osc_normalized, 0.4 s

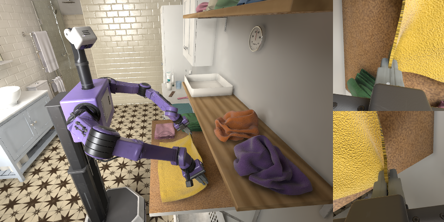R 604 -401 959, 59 -4 -81, 81 -6 59, 6. L 632 -4 959, 58 -4 -81, -81 6 -58, 3. Base. Camera 374 -940 1647, 10 88 -47, 99 -13 -3

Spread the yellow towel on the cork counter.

[-0.093, 0.002, 0.035, -0.010, -0.008, 0.001, 0.89, -0.088, 0.007, 0.036, 0.000, -0.015, 0.000, 0.99, 0.000, 0.000, 0.000]
